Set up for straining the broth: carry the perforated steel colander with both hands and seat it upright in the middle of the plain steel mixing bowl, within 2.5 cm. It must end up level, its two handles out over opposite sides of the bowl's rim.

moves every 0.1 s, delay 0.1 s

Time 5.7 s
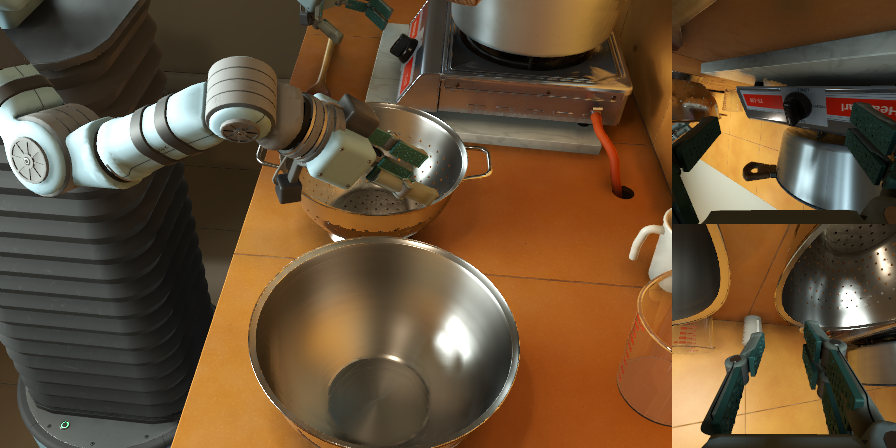C543 R519619397574561527471492595041e424606397 L511639530567535434567509573120e412625573

R501522501
R500518501
R500514500
R500509500
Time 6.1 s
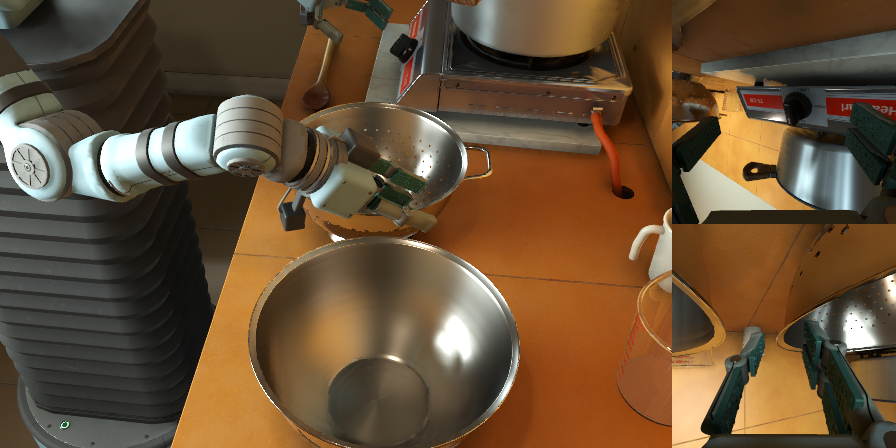C543 R520628398574561528471493595041e422610399 L511639530567535434567509573120e412625573

R500506500
hold
hold
R500499500500500500460
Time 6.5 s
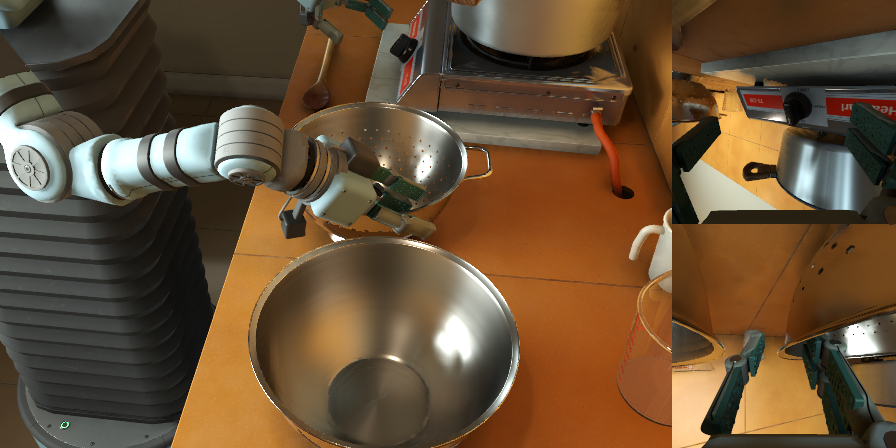C543 R520630398574561527471493595041e421610399 L511639530567535434567509573120e412625573

hold
R500500500
hold
hold
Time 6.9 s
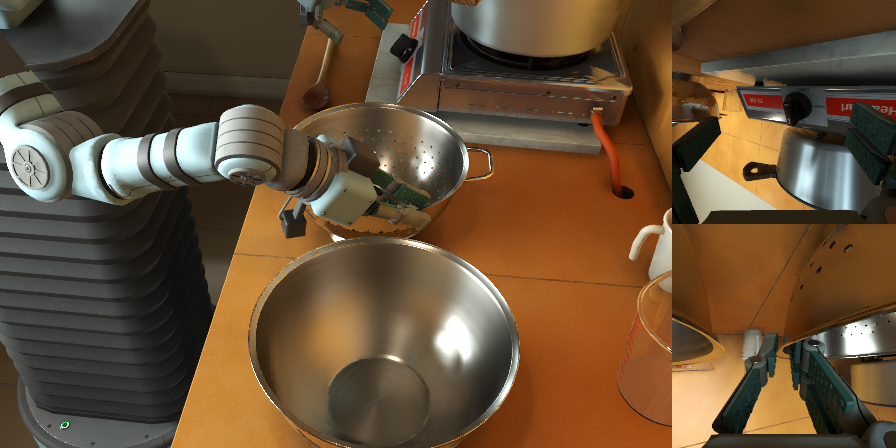C543 R520630398574561528471492595012e422610399 L510639530567535434567509573120e412625573

R500500500499500500500
hold
hold
R500500500499501500500 L497498495498501503495
R500500500499503500500 L494496489496502507482
